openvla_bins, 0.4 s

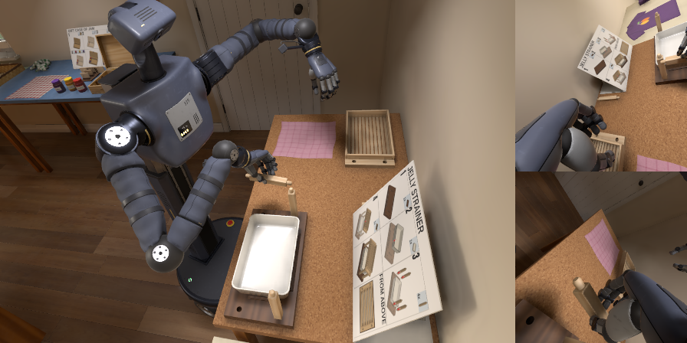R 26 19 1058, 52 70 48, 25 -67 70, 17, tips 16 32 124, 21 65 125, 4 63 125, -13 58 121, -28 61 109. L 224 -276 1122, 16 71 68, -43 -57 70, 34, tips 15 -22 124, 21 -71 125, 4 -71 125, -13 -72 122, -28 -74 109. Base. Camera 917, -16 -71 -68

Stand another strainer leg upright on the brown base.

86 92 72 171 132 161 6 128 128 128 128 128 128 128 128 128 128 128 128 128 128 128 128 128 128 128 128 128 90 128 128 128 128 128 128 128 128 128 128 128 128 128 128 128 128 128 128
